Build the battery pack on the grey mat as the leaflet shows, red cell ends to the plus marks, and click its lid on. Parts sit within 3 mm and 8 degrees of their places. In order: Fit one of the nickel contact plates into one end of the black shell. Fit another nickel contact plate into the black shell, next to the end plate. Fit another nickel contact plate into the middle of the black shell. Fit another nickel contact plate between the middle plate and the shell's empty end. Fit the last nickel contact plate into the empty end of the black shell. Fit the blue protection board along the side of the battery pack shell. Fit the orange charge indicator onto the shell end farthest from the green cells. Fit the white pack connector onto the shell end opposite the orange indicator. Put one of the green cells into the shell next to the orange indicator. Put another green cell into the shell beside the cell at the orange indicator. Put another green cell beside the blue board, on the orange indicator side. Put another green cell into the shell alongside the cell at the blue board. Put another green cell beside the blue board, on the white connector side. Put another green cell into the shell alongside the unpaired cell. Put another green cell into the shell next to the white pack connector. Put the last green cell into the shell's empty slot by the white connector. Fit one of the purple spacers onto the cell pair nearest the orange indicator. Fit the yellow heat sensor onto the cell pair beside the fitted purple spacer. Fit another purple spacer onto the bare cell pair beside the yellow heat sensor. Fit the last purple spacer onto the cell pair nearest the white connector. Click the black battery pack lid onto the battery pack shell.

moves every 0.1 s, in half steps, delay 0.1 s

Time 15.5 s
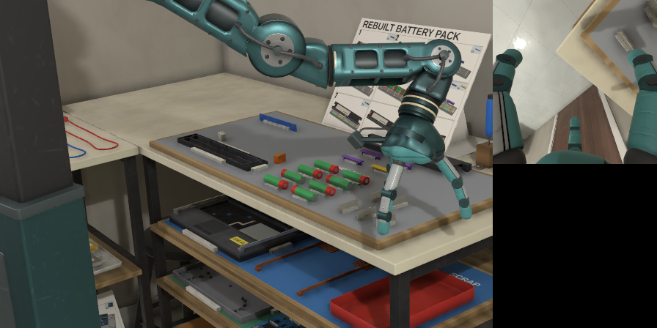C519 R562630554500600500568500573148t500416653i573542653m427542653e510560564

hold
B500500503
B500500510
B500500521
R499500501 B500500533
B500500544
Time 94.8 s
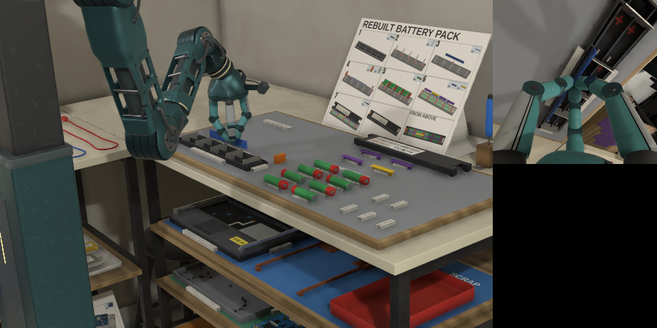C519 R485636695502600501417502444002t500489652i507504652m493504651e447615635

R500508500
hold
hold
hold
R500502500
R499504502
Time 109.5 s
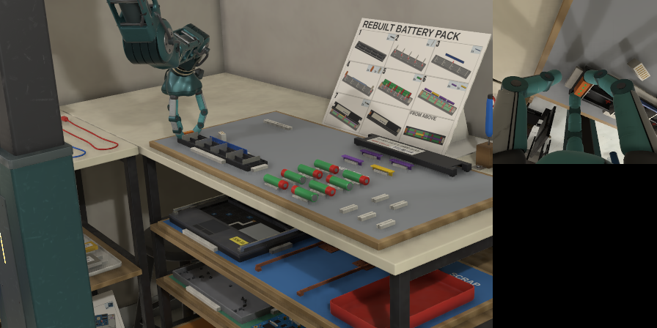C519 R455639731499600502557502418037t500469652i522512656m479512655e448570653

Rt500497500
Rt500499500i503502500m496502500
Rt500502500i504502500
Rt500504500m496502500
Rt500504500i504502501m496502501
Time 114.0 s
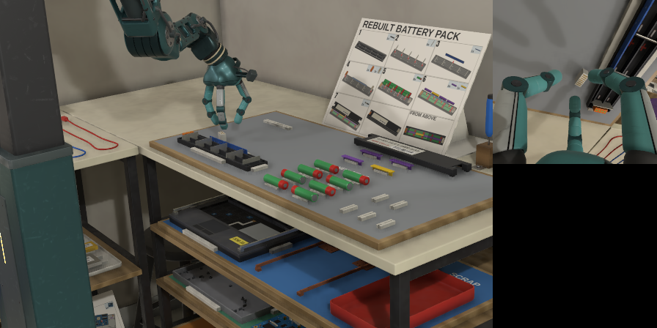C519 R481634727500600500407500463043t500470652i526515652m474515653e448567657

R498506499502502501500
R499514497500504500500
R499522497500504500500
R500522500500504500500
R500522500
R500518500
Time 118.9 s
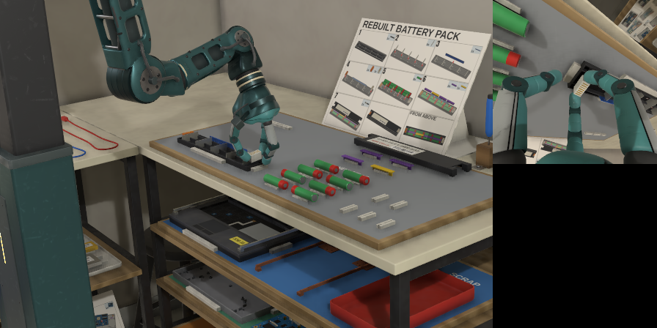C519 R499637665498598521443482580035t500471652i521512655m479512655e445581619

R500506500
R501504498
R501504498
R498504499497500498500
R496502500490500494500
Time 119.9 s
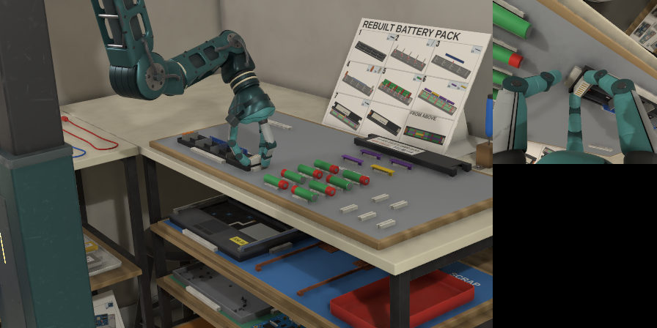C519 R499639665504600505444499583035t500471652i521512655m479512655e448580626

hold
hold
R501500498500500500500
hold
hold
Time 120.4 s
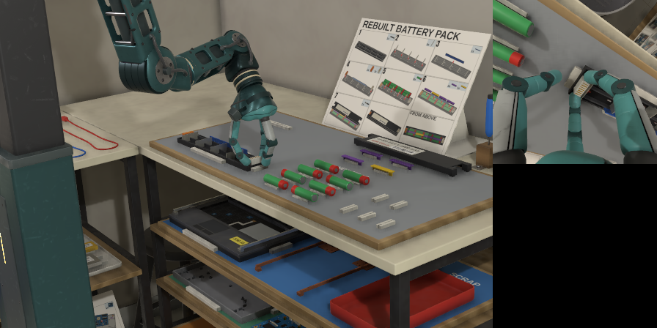C519 R499639666501600498444502583035t500471652i521512655m479512655e449579628

hold
Ri499499500m501499500
Ri501500500m499500500
Rt500499500
Rt500498500i501501500m498501500
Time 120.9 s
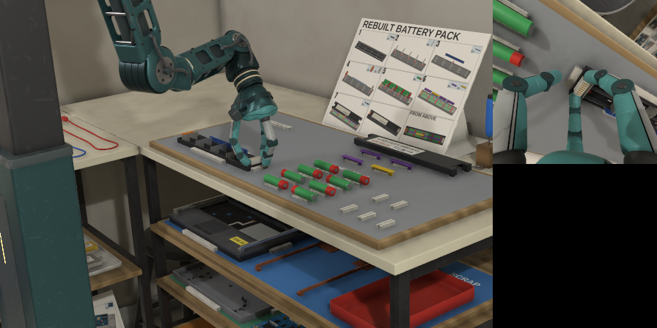C519 R499639666501600498444502583036t500470652i521512656m479512656e449579628

Rt500497500i502501500m497502500
Rt500497500i503502500
Rt500499500i504502500m496502500
Rt500501500i504502500m496502500
Rt500503500m496503500
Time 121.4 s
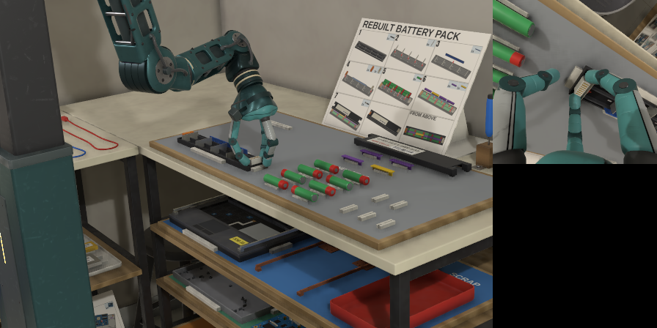C519 R499639666501600498444502583040t500467652i523513655m477513655e449579628

Rt500504500i504502500
Rt500504500m496502501
hold
Ri502501501
Rt500502500i500500501m499501501
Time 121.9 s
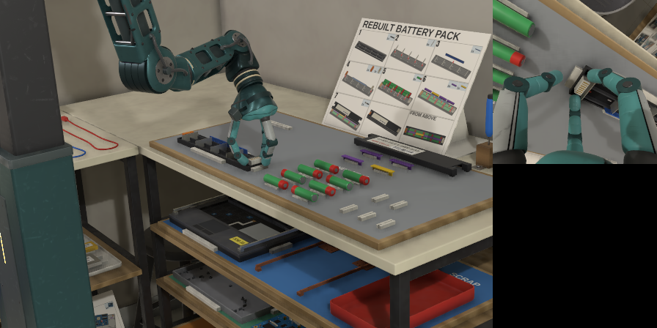C519 R499639666501600499444502583041t500472652i526515654m475515655e449579628

R500490500
R500474500i499500501m500500501
R506456490500496500500i499499499m501499499
R516448470499490502500i500500498m501499498
R532454440501480503500i499499498m502499498
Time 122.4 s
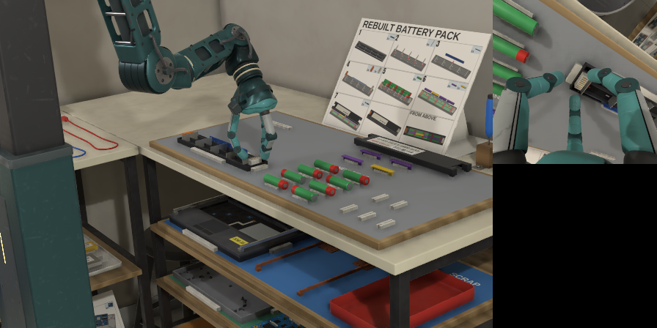C519 R500633664501600499442502582039t500474652i525514655m475515655e449580627

R548468412501470503500m502499498
R555484393498464503500i498499499
R556492387498462503500
R555500389501462503500
R552508394501466503500
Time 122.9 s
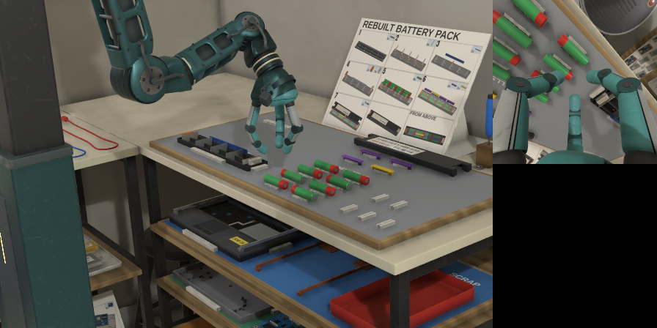C519 R512627640498600499422499563036t500474652i523513653m477513653e445581616

R544516403499470502500
R538524418498476499500
R528530442499482497500
R514536469
R504528489501496498500
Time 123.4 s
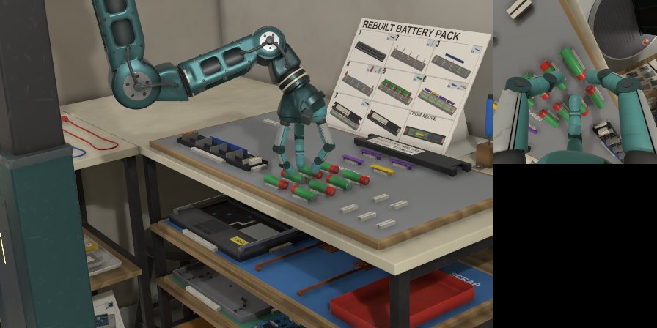C519 R522632619497600498410498544036t500474652i523513653m477513653e444582612

R501514498
hold
hold
R500502500
R500508500
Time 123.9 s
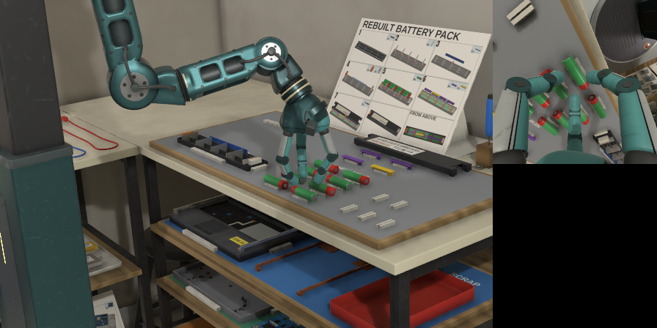C519 R522635619497600499410498543036t500474652i523513653m477513653e444582612

R498516499
R498522499
R500526500500502500500
R500524500
R501518498
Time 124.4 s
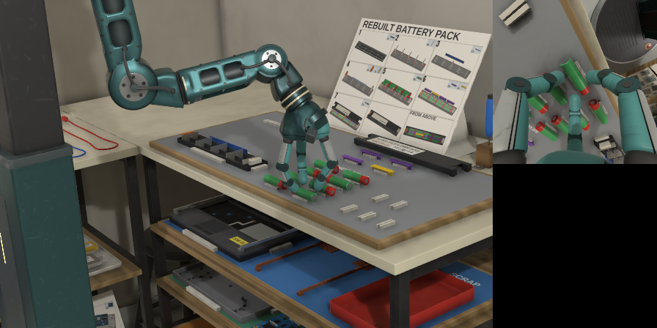C519 R522640619497600499410498544036t500474652i523513653m477513653e444582612

R501514498
R500510500
hold
hold
hold
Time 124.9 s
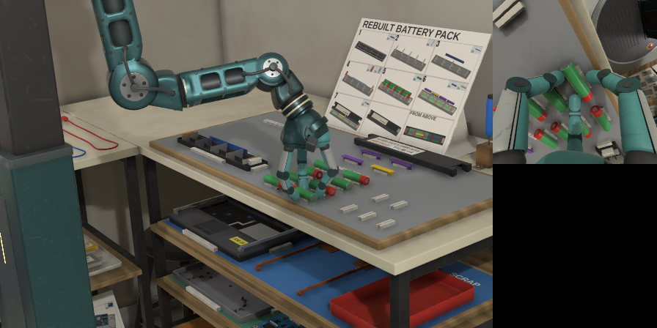C519 R522642618497600499410498544036t500474652i523513653m477513653e444582612

R500500500i491495501
hold
Ri490494499
Ri488493497
Ri487492496
Ri489494496m501500500
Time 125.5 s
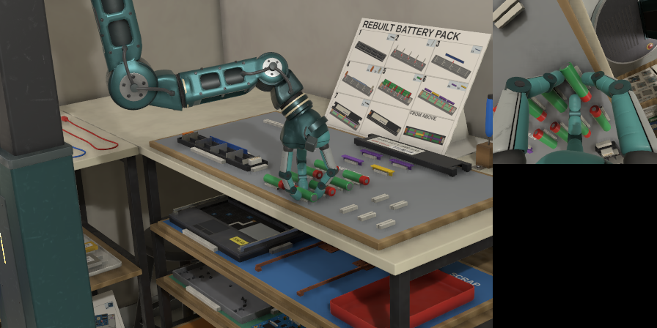C519 R522642618497600498410498544030t500474652i515508654m477513653e443582612

R503502502500500500500i490494496
R504504505
hold
hold
R502486504
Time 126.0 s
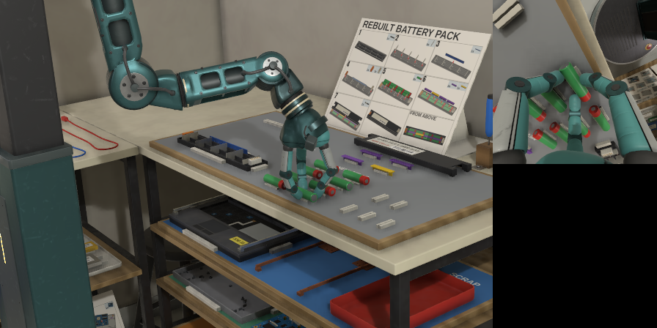C519 R522642618497600498410498544030t500474652i514508654m477514653e444582612

R501466505
R496448519500504500500
R486442538499510502500
R472450574499522502500
R458468605502532501500
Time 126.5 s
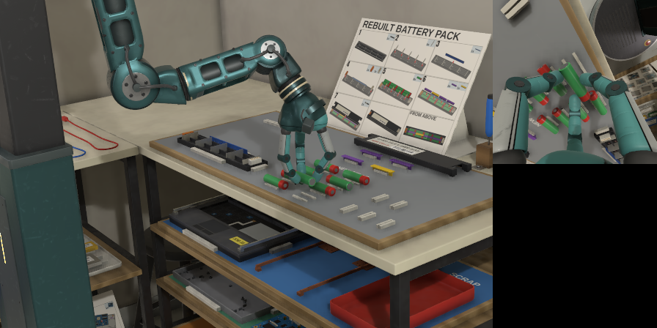C519 R520631624497600498412498548031t500473653i514508655m476514653e445582614

R448482625506540494500
R448488630511546490500
R445492630518552485500
R444494625527556486500
R444498616536560487500
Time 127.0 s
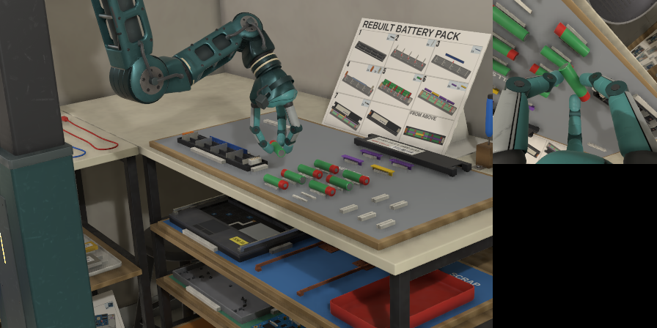C519 R507627656507600507437498578031t500473653i514508655m476514653e446581621

R448500606542562488500
R451502597545562492500
R454502589546562497500
R457504579545562503500
R456504574544566508500
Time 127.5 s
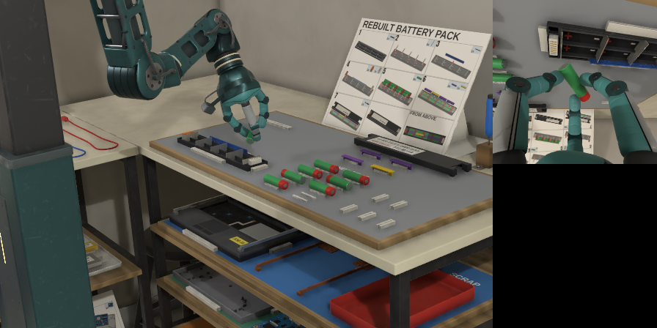C519 R495627682526590534485469594031t500473653i514508655m476514653e444581624

R456504569539568512500
R456502565536572517500
R457504560532574521500
R457504556527574525500
R455504555523576528500
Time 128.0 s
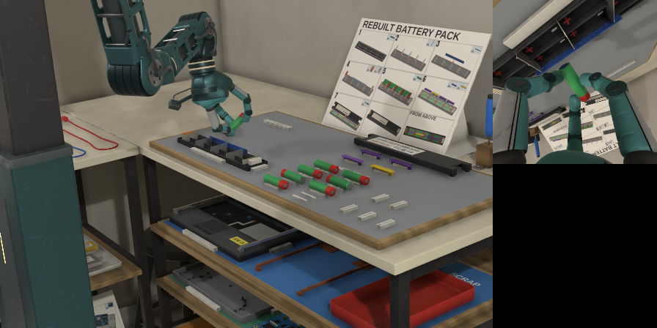C519 R484628699541582539544444571031t500473653i514508655m476514653e444580629

R454506554521580531500
R452506553520584533500
R453506551516586535500
R455508548513584536500
R458510543511582537500
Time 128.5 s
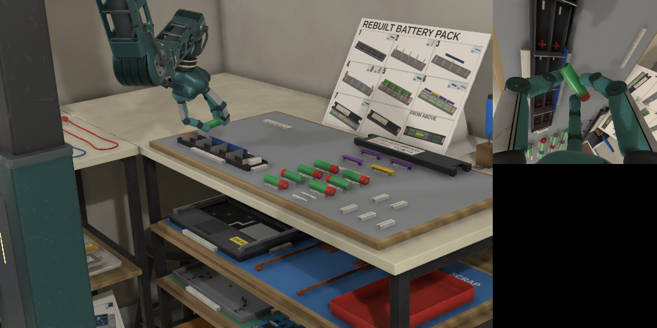C519 R472629712541589522589456511031t500473653i514508655m476514653e445576640

R464512537509574536500
R470514531507562532500
R480520521504544524500
R488524512503526514500
R498518503
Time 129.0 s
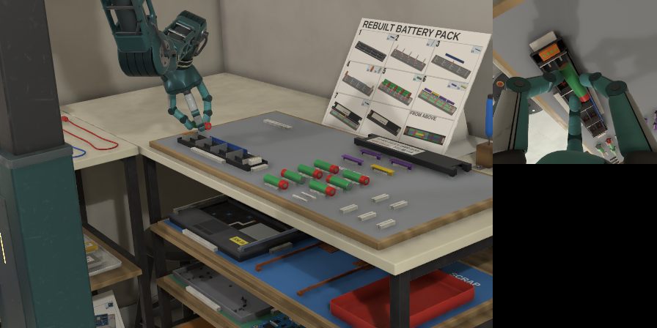C519 R464633720525596508589480459031t500473653i514508655m476514653e446574644

R500508500501502503500
hold
hold
R501500503
R501504503499498497500
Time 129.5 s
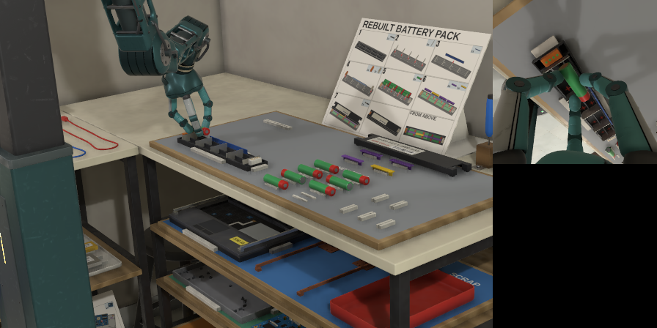C519 R464635720524597508588482457031t500473653i514508655m476514653e447574645

hold
R500506500
R499506502
hold
R499502502502500501500
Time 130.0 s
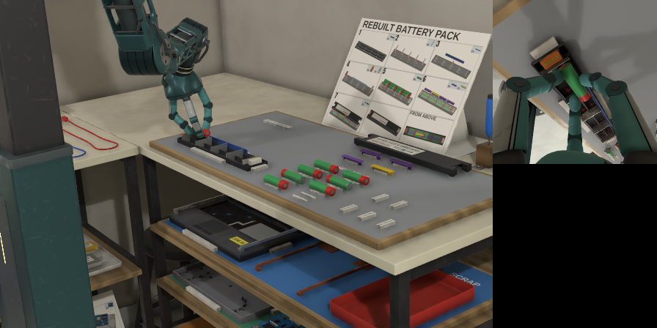C519 R464637720525597508588481458031t500473653i514508655m476514653e446574645

R500504500503500502500
R502508497506500506500
R503508495509500508500
hold
R501502498503500502500
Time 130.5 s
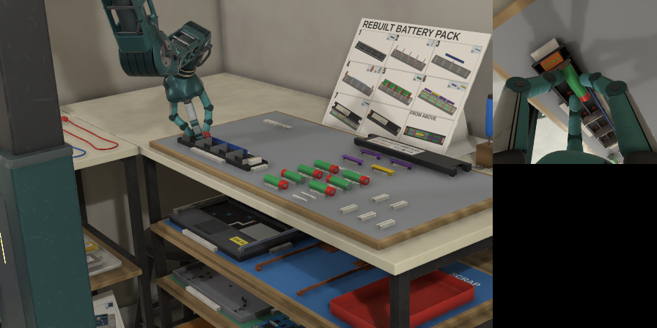C519 R464638720521597512589486457031t500473653i514508655m476514653e447575643

hold
hold
Ri491495496
Ri496498498
Rt500499500i501500500m499500500
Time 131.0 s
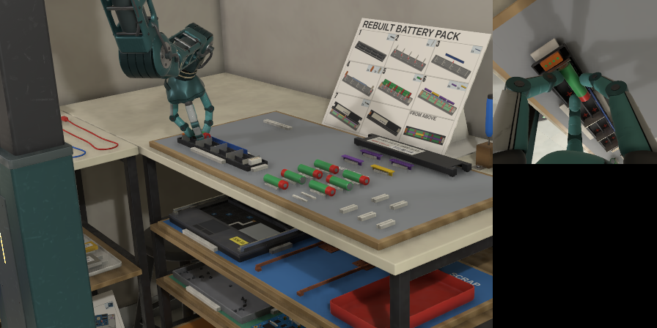C519 R464638720520597513589487457031t500473653i514508655m476514653e447575642

hold
Rt500498500i501501500m498501500
Rt500497500i502501499m497501500
Rt500499500i505503499m499500500
Rt500502500i506504498m501500500
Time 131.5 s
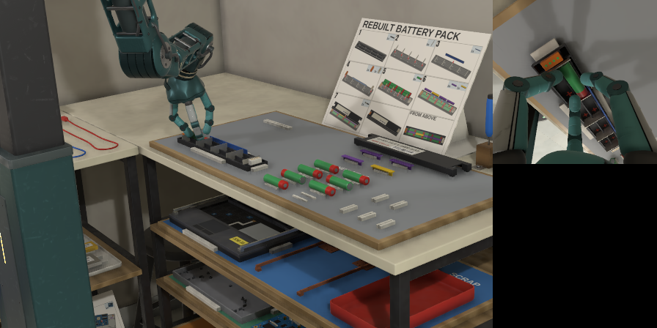C519 R464638720520597513589487457035t500471653i517510655m475515653e447575642

R500496500
R500480500t500502500
R501466498499498497500i503502500m502499500
R512466491498480487500t500501500i501501500
R527476486497458477500
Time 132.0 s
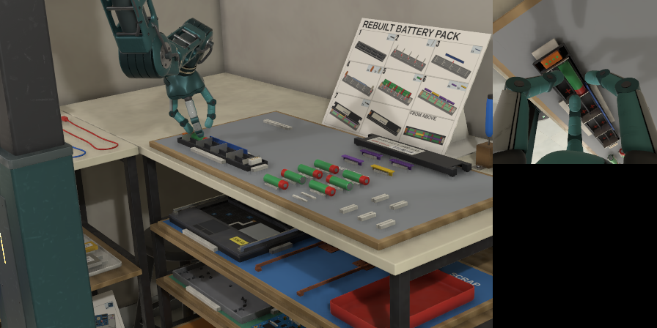C519 R464634720522597513590485458037t500473653i523513653m476514653e447575642

R543486479495438469500
R550492474493428465500
R554494472489422463500
R556494468487420464500
R557494467485420467500
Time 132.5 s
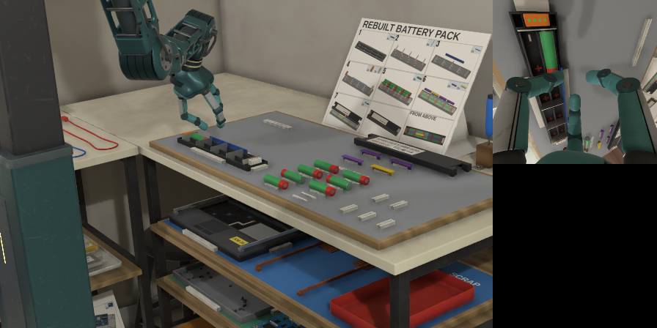C519 R477630714537589527589458515036t500474653i523513653m477513653e448576640

R558496465483422471500
R559496463481424473500
R560498462480426474500
R560498459477426477500
R557498455473430479500
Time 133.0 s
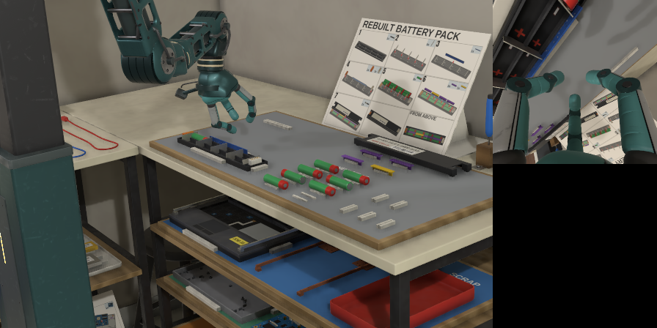C519 R492629705535585539546448572036t500474653i523513653m477513653e450577636

R556498450470432484500
R556498445465432488500
R558496439462434493500
R559496433460436497500
R562498423461436502500
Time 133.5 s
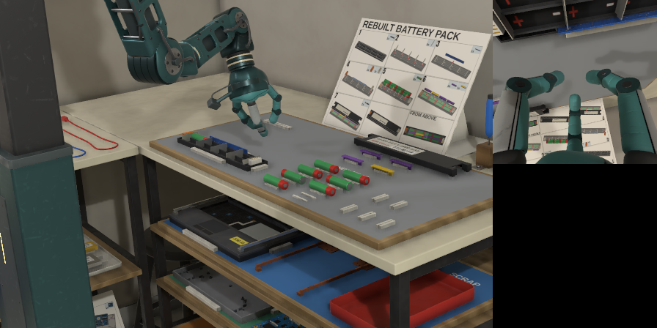C519 R506629690521593531489471595036t500474653i523513653m477513653e454576635

R563500414461436507500
R565500404464438509500
R567500396468438511500
R569504390474442512500
R569506385481446512500
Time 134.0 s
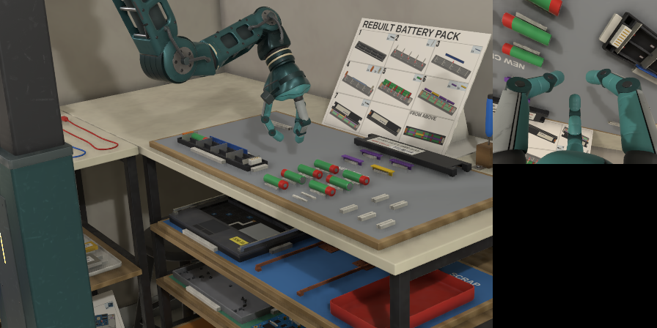C519 R522629666502600508439495579036t500474653i523513653m477513653e461576631

R566508386489450507500
R562510388493454503500
R552512401497460501500
R544512419499468497500
R530520446500480496500
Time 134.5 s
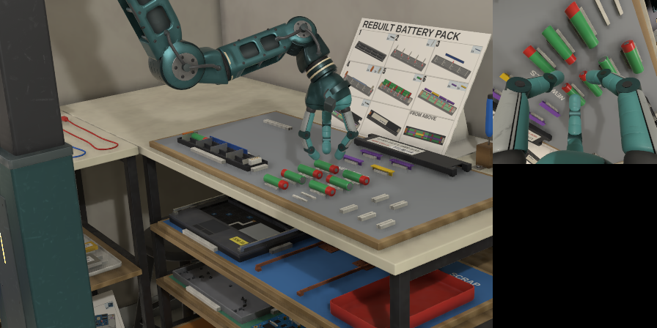C519 R538631637495600499413496550036t500474653i523513653m477513653e464577621

R516524470499490497500
R505518487499494497500
R502506497499498497500
hold
hold
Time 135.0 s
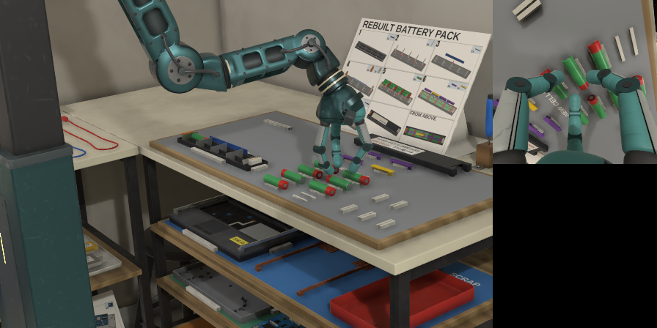C519 R541635631497600498410498543036t500474653i523513653m477513653e464577619

R500508500
R500518500500502500500
R500524500
R500524500
R500522500
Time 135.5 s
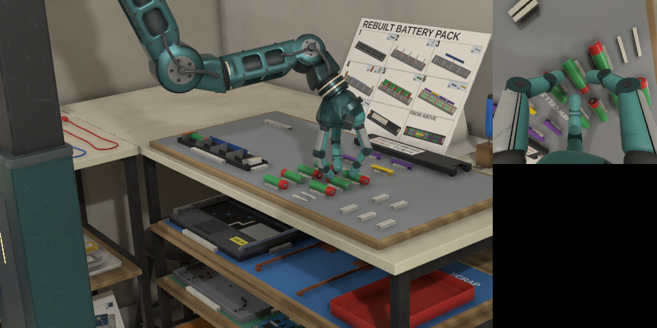C519 R541638631497600498410498544036t500474653i523513653m477513653e464577620

R500520500
R500514500
R500508500
R500504500
hold
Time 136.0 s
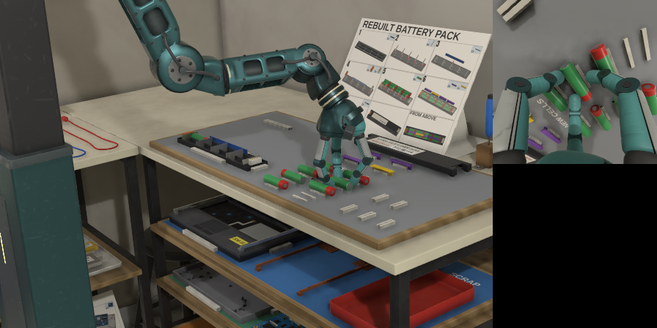C519 R541642631497600498410498544036t500474653i523513653m477513653e464577620

hold
hold
Ri491495500
hold
Ri490494500
Ri489494498
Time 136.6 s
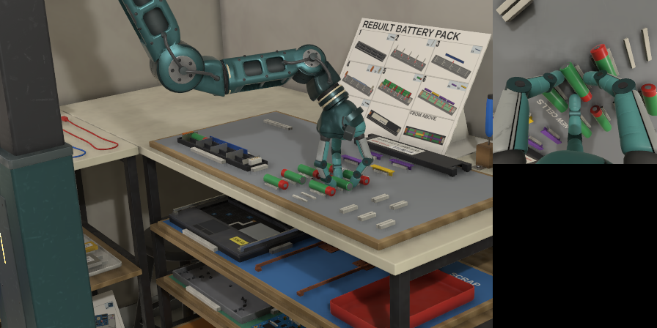C519 R541642631497600498410498544032t500474653i518510654m477513653e464577620

Ri488493497
Ri487492496
Ri489494496
Rm501500500
Rm502499499
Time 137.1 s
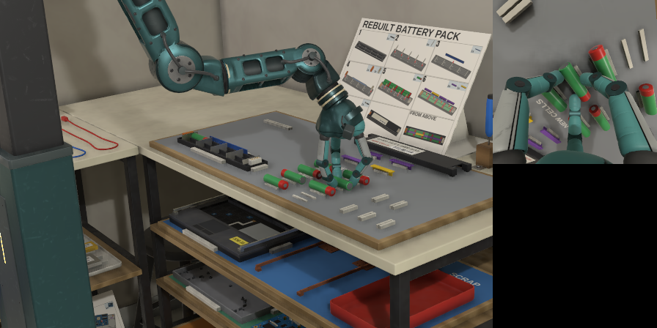C519 R540642631497600498410498544031t500473653i515508655m477514653e464577620

Rt500501499
Ri490494496
hold
R502502504
R502488501
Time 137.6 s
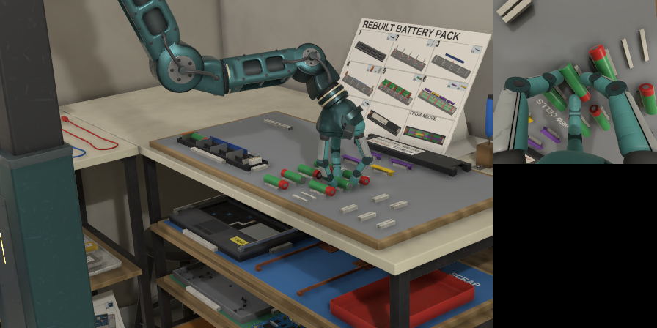C519 R541642631497600498410498544030t500473652i515508655m477513653e464577620

R501470503
R493450515500506500500
R480440533502514501500
R459450564502526501500
R440468592503538499500
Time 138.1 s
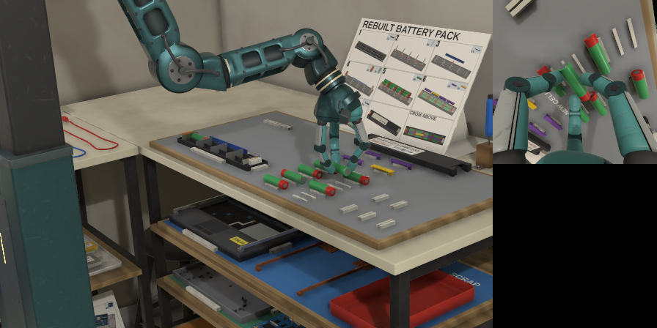C519 R538631636497600499413498550030t500473652i514508656m477513653e463577622

R429480611505548496500
R427486617510554492500
R426492616517558487500
R423494613524562484500
R423498605532564486500
